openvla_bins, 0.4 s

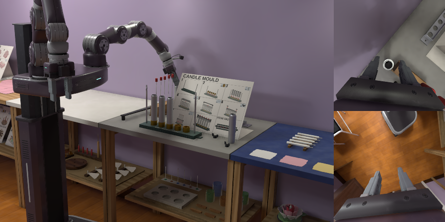R -376 -52 1448, -1 96 27, 76 -16 63, 47. L 63 -175 2517, 41 89 20, -8 25 -96, 54. Base. Camera 649, 1 -97 -26

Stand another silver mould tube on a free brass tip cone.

128 128 128 128 128 128 127 128 153 135 128 128 128 147 128 128 128
